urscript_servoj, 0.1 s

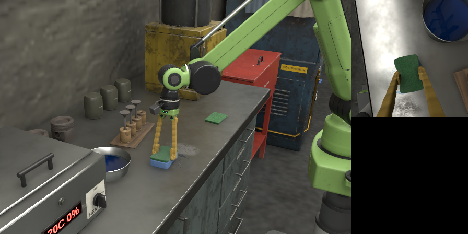R joints -39 29 130 8 84 -53, 583 485 28, -1 17 -98, 100 4 -1, 48. Torso joints 197. Camera 88 1465 641, 39 -83 -40, -90 -44 3
servoj([-0.6860, 0.5028, 2.2640, 0.1344, 1.4586, -0.9312])
rq_move(127)
set_torso([0.197])

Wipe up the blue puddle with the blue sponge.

servoj([-0.6797, 0.5000, 2.2342, 0.1328, 1.4557, -0.9382])
rq_move(130)
